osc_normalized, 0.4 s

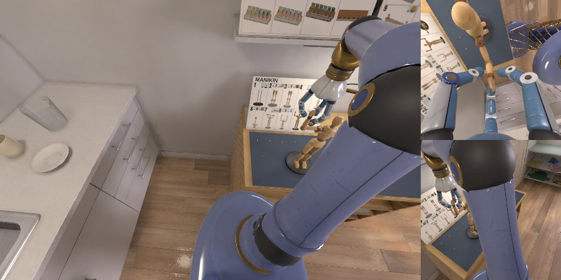R 444 -163 363, -7 -2 -100, -64 77 3, 28, tips 0 -23 146, 19 11 146, -19 11 146. Base. Camera 12 157 790, 57 5 -82, 9 -100 0

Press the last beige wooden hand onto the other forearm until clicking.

[0.000, 0.000, 0.109, 0.000, 0.000, 0.000, 0.59, 0.000, 0.000, 0.000, 0.000, 0.000, 0.000, 0.000, 0.000, 0.000, 0.000, 0.000, 0.000]
